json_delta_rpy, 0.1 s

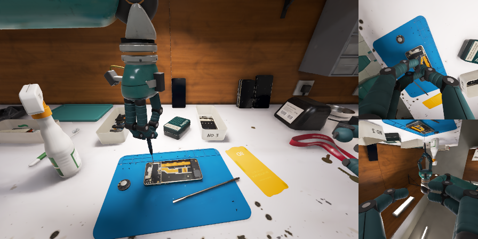R 338 -223 932, 50 87 0, -87 50 -1, 33, tips 0 -26 130, 12 25 131, -12 24 131. L 450 64 877, 0 1 -100, 92 -38 0, 0, tips 0 9 145, 12 -7 147, -12 2 144. Base. Head -1 29. Camera 199 -1 1047, 88 -1 -48, -1 -100 0

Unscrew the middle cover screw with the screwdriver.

{"left": {"position": {"x": 0.0, "y": 0.8, "z": 0.1}, "rotation": {"roll": 0.0, "pitch": 0.2, "yaw": -12.0}}}
